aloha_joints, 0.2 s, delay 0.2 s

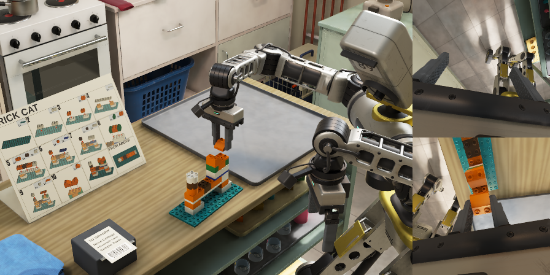R joints 100 34 -83 93 -80 103 15, 459 -138 166, -1 0 -100, 71 -70 -1, 30. L joints 5 121 19 106 127 -102 24, 319 377 283, 0 0 -100, 0 -100 0, 110. Torso joints 308. Base. Camera 631 1316 1081, -7 -85 -52, -100 9 0
[0.081, 2.108, 0.333, 1.843, 2.214, -1.778, 0.412, 1.00, 1.748, 0.591, -1.445, 1.615, -1.403, 1.791, 0.261, 0.28, 0.308, 0.000, 0.000, 0.000]

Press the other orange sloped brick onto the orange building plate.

[0.080, 2.108, 0.333, 1.842, 2.214, -1.778, 0.412, 1.00, 1.744, 0.586, -1.448, 1.611, -1.412, 1.786, 0.248, 0.00, 0.308, 0.000, 0.000, 0.000]
